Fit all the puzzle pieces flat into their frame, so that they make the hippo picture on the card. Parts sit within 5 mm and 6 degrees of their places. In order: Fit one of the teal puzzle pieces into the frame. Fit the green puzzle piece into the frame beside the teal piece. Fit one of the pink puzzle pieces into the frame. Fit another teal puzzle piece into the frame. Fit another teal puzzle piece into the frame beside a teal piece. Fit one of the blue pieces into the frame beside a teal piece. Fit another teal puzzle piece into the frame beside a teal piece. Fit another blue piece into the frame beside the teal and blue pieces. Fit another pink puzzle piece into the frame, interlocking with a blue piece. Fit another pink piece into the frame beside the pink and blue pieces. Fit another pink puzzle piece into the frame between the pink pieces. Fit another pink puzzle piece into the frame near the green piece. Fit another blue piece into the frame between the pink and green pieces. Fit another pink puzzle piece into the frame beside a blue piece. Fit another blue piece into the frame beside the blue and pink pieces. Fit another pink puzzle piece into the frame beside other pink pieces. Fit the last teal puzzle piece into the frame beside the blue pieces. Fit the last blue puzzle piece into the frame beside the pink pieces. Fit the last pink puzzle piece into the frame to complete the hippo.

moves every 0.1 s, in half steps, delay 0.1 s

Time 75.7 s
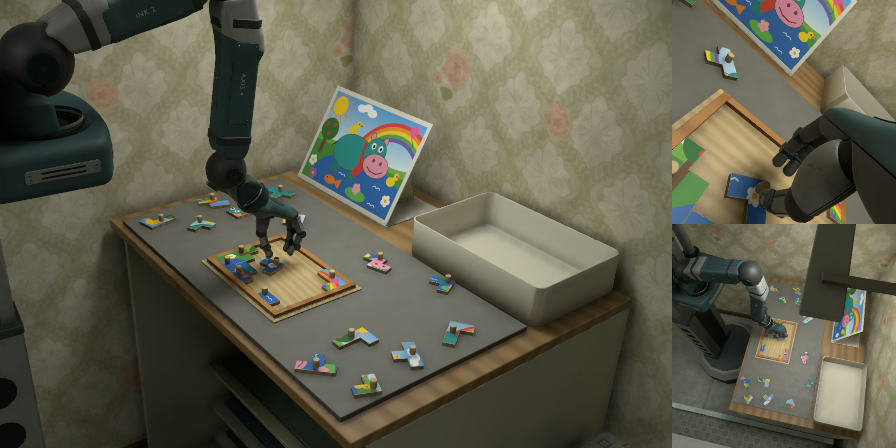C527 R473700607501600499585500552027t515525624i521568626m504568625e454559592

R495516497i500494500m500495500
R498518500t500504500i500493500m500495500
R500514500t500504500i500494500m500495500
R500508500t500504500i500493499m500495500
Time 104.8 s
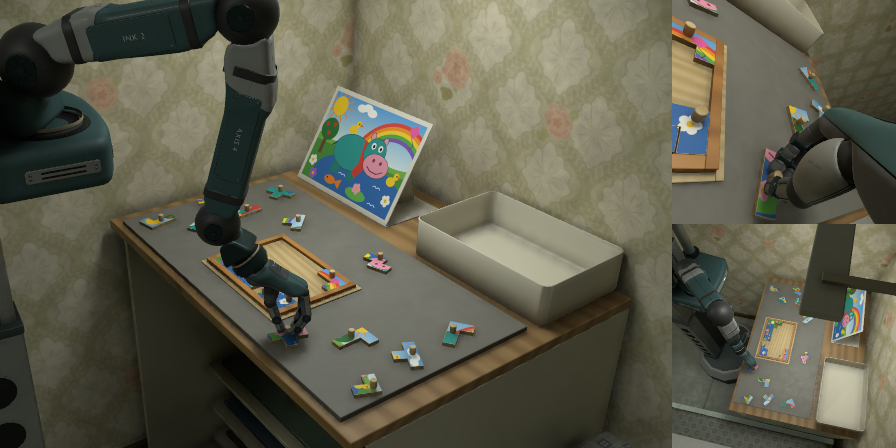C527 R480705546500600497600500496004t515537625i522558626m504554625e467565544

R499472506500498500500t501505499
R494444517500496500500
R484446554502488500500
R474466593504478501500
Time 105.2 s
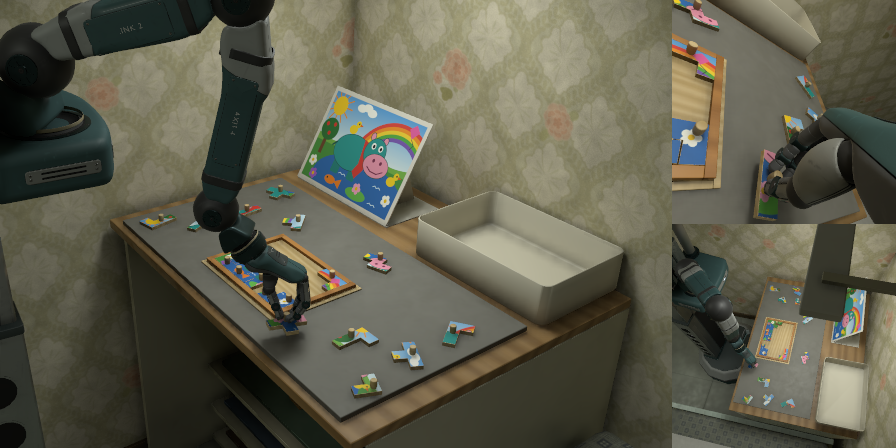C527 R479698549500600497600500499004t515537625i522558626m505554625e465559546

R470484614506474501500
R466496622506472501500
R466504620506470501500i499495498
R469512610506472501500
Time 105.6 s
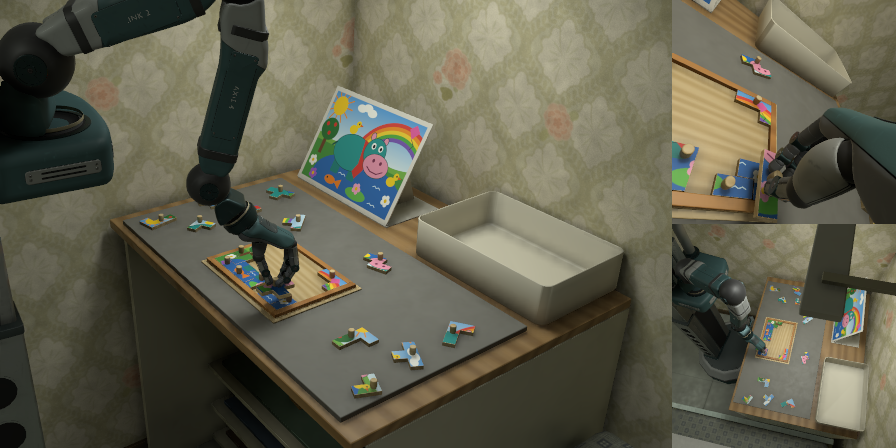C527 R473695573499600501598501519004t515537625i522558626m505554625e463555564

R480526574504484501500t502506498
R491536533504494501500
R498526512502498500500
hold
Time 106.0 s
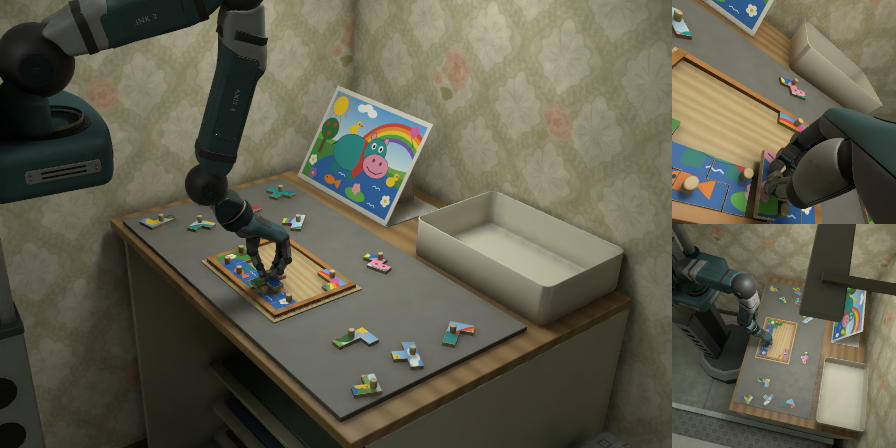C527 R469700586498600503596501530004t516538625i521558626m505554625e461560578

hold
Rt500504499i500496499
R500500500
hold
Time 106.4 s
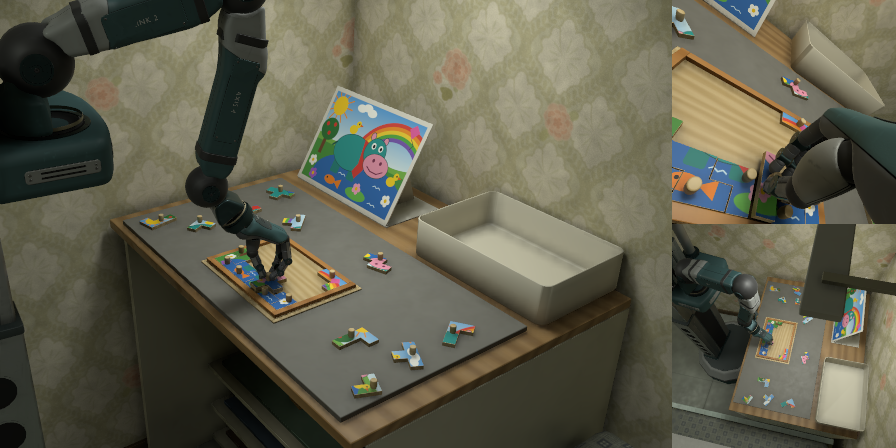C527 R469701586498600503595501530003t517538625i521557626m504555625e461562579

hold
R500500500501500494500
R500502498502498490500
R498508498
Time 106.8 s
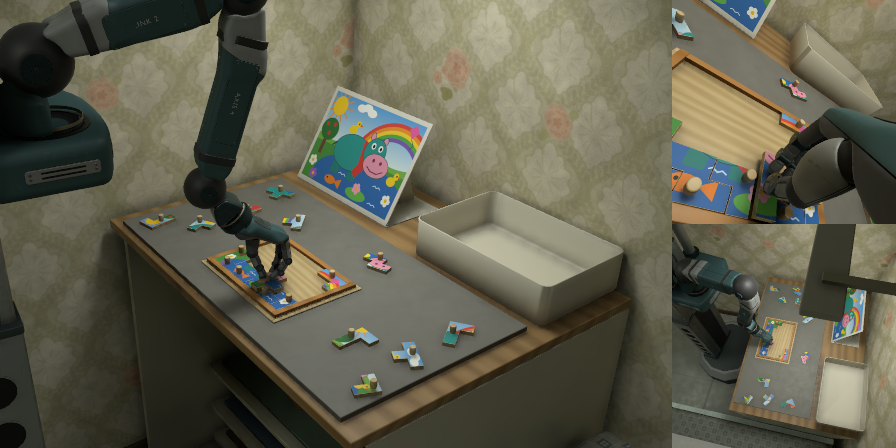C527 R469701586501600504595498530004t517537625i522557626m504555625e461562579

R498512500500500498500
R498512500
R498510500
R498506500
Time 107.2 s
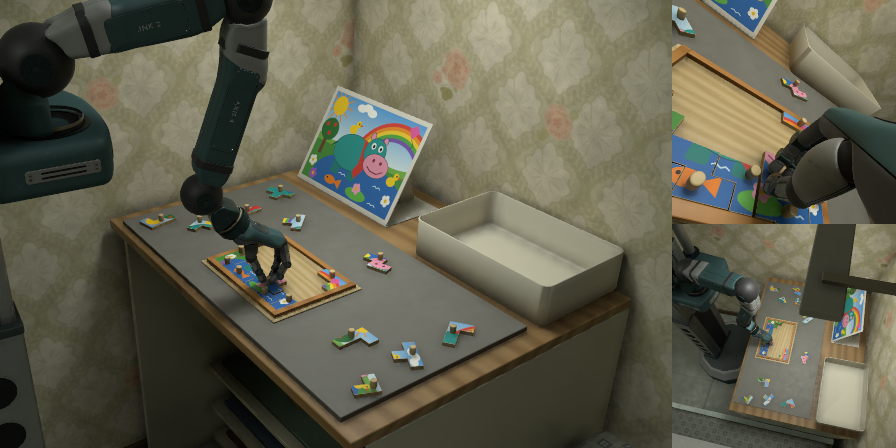C527 R469703586503600504595496531004t517537625i522557626m504555625e462566579

R500504500
hold
hold
R498502500500500498500t499503499i500498499
R498502500501500496500t500501500i500499500m500499500
